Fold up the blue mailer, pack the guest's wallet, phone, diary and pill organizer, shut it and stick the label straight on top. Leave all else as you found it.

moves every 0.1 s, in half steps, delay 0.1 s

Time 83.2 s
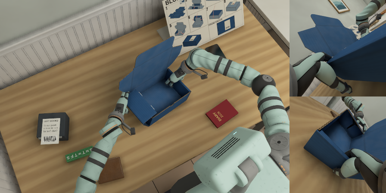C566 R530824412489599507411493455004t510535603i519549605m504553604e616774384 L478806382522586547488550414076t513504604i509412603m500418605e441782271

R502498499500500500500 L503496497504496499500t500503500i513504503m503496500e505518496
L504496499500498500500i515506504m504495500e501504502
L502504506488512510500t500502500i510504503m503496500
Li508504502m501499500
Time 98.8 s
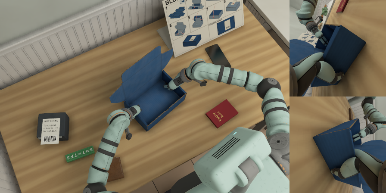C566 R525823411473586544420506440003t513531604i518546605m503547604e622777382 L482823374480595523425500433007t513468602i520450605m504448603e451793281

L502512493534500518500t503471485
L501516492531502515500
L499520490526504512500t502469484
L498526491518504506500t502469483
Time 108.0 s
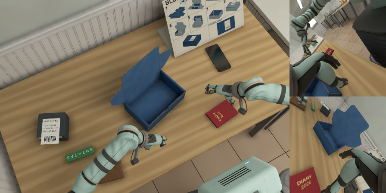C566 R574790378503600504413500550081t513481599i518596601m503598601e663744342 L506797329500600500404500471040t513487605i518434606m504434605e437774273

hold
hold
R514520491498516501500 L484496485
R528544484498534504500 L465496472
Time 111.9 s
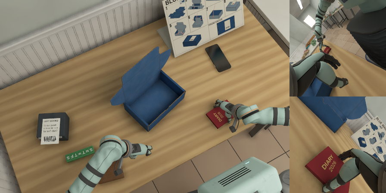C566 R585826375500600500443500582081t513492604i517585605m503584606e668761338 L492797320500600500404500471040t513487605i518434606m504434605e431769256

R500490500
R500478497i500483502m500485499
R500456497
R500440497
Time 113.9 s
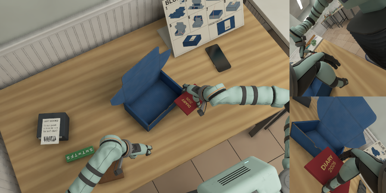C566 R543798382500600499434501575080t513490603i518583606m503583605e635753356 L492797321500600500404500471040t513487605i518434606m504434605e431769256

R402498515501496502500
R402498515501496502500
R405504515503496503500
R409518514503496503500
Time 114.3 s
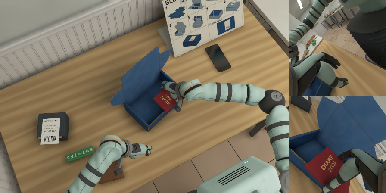C566 R520798386501600499432501573080t513490603i518583606m503583605e613755358 L492797321500600500404500471040t513487605i518434606m504434605e431769256

R435546510
R464574507
R487592503t499531503
R500592500e487550485
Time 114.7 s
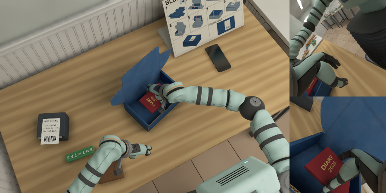C566 R507811388501600499431501572080t513490603i518583606m503583605e597761355 L492797321500600500404500471040t513487605i518434606m504434605e431769256

R504570499e492534488
R504540499
R504518499
hold
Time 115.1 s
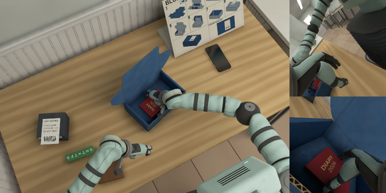C566 R507825388500600500431500572080t512490603i518583606m503583605e595769352 L492797321500600500404500471040t513487605i518434606m504434605e431769256

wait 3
R503498497t500523504i499488502m501489500
Rt500508502i500496501m500496500
Rt500499500i500501500m500501500
Rt500499499i500501500m500501500
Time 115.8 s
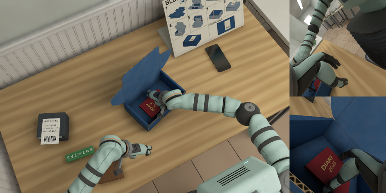C566 R507825388500600500431500572081t512489603i518583606m504583605e595769352 L492797321500600500404500471040t513487605i518434606m504434605e431769256

Rt500499499i500501500m500502500
Rt500498499i500501500m500502500
Rt500495497i500506498m500507499
Rt500494496i500509495m500510497
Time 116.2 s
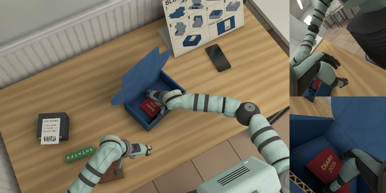C566 R507825388500600500431500572081t512487602i518586605m503585605e595769352 L492797321500600500404500471040t513487605i518434606m504434605e431769256

Rt500497498i500508496
Rt501500500i500504497
Rt501502501i500503498
Ri500503498
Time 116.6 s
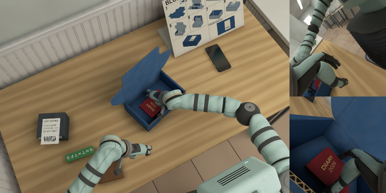C566 R507825388500600500431500572081t513483599i518592603m503595603e595769352 L492797321500600500404500471040t513487605i518434606m504434605e431769256

R503490497
R503464497
R502436499t499500500
R503426497
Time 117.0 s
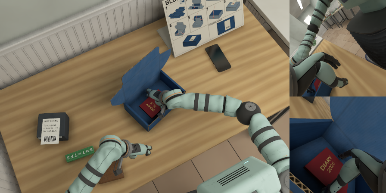C566 R507822388500600500431500572081t513485600i517591603m503595602e596768353 L492797321500600500404500471040t513487605i518434606m504434605e431769256

R503424497
R502424499
R502430499
R503456497
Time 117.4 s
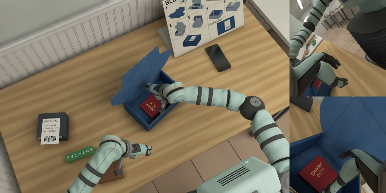C566 R507806388500600500431500572081t512485600i517591603m503595602e597760355 L492797321500600500404500471040t513487605i518434606m504434605e431769256

R503484497
hold
hold
R536492477500490500500 Lt500502500i500497500m500498500
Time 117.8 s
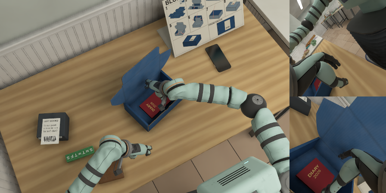C566 R507800388500600500431500572081t512485600i517592603m503595602e597757355 L492797321500600500404500471040t513487605i518434606m504434605e431769256

R570488456500480500500 Lt500508500i500492500m500492500
R585488449500478500500e595494514 Lt500513500i500487500m500487500
R585488449499480498500 Lt500517500i500484500m500483500
R584490450499480498500 Lt500518498i500483498m500482499
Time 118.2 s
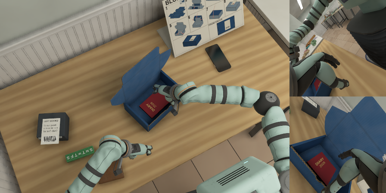C566 R519799381499600501423499564081t512485600i517592603m503595602e612756358 L492797321500600500404500471054t513494605i518427606m503428605e431769256

R581494450499478498500 Lt500518495i500483495m500482496
R582496449497478500500i500503498 Lt500517492i500483491m500484493
R584496450497478500500 Lt502514492i500487492m500487493
R584496450499478498500 Lt500508495
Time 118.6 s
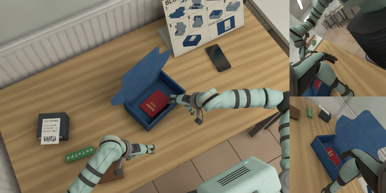C566 R537798370499600501414499551081t512485600i517592603m503595602e632755356 L492797321500600500404500471081t513515601i518406602m503406602e431769256

R582498449497478497500
R582498449497478497500 Lt499501499
R581498450499478498500
R581496450497478500500
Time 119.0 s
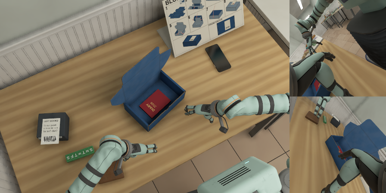C566 R555797359500600501407499536081t512485600i517592603m503595602e651753350 L492797321500600500404500471081t513523596i518398596m503398598e431769256

R576496451497480500500
R548498470499488498500
R517500489
hold
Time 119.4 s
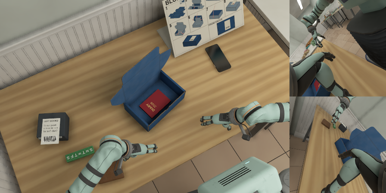C566 R569797350499600501403499523081t512485600i517592603m503595602e665749340 L492797320500600500404500471081t513523596i518398596m503398598e431769256

hold
B500499501
B502494508
B507485522
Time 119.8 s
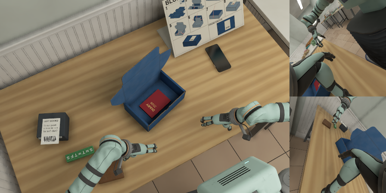C566 R569797350500600500403500522081t512485600i517592603m503595602e666749340 L492797321500600500404500471081t513523596i518398596m503398598e431769256

B513474538
B517465551
B520458560
B523455566
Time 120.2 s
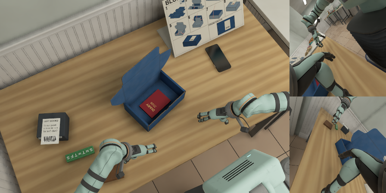C566 R567797355500600501401500514081t512485600i517592603m503595602e663749359 L492797319500600500407500463081t513523596i518398596m503398598e439769250

B524454568
R497496497 B523455565
B520459559
B516466550
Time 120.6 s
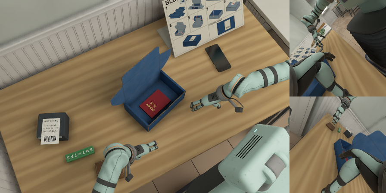C566 R559797372500600500400500491081t512485600i517592603m503595602e653749392 L495797320500600500418500443081t513523596i518398596m503398598e457769240

B512475537
B507485522
hold
hold
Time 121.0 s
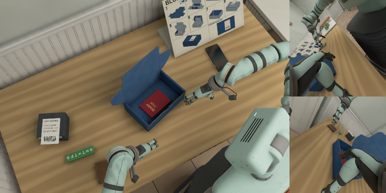C566 R554798379500600500402500480081t512485600i517592603m503595602e645749410 L496797320500600500425500433081t513523596i518398596m503398598e467769235

hold
hold
hold
hold
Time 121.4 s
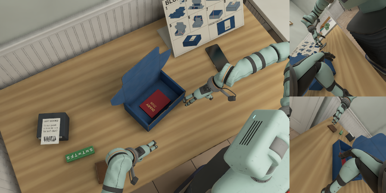C566 R553797378500600500402500480081t512485600i517593603m503595602e645749410 L495797319500600500426500433081t513523596i518398596m503398598e467769236

hold
hold
R510496518 L478504492500480500500
R518496540 L454512489500460500500
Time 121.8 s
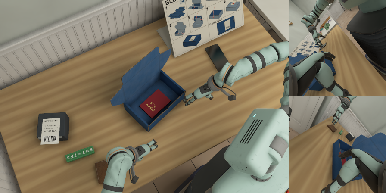C566 R554797378500600500402500480081t512485600i517593603m503595602e645749410 L495797320500600500426500433081t513523596i518398596m503398598e467769236

R523498546 L446514486500452500500
R523498546i500501499 L446514486500452500500
R522498547i500501499 L446516488501454502500
R520498548 L446516488501452502500
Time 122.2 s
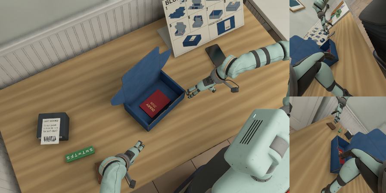C566 R558797388500600500402500480081t512485600i517593603m503595602e652746408 L484801317501600500452500412081t513523596i518398596m503398598e470767226

R520498546i501503498 L446514488498452501500e512496474
R522496544 L447514487498454501500
R522496547 L447514487501454502500
R522498547i500504498 L447514487501452502500
